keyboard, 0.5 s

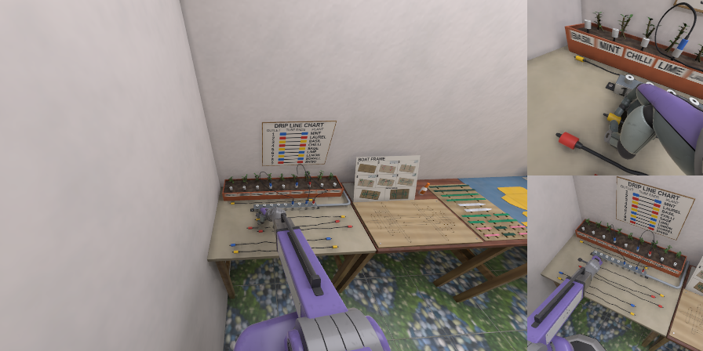R -32 897 637, -41 91 -8, -6 6 100, 0, tips 19 36 105, 19 57 103, 7 32 75, -8 28 68, -16 29 59. Base. Camera 893, 0 64 76, 100 0 0

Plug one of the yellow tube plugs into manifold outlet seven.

> d1 r35 w1 l3 thumb -1 -12 9 index -3 9 10 middle 0 0 -4 ring -1 0 -4 little -1 2 -3
